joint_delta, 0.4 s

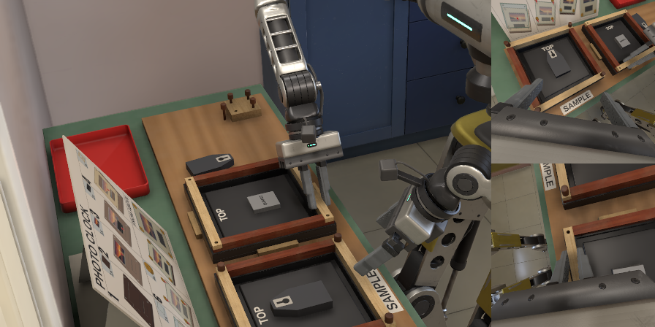R joints 89 37 -115 115 -99 40 -7, 369 -34 57, 4 46 -89, 100 -8 1, 16. L joints 10 73 -18 134 -109 56 3, 388 213 143, 45 -46 -77, -71 -71 0, 110. Torso joints 434. Base. Camera 872 1083 955, -26 -79 -55, -93 36 -8

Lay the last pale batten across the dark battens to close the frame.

R499500499501496499504519 B500500500
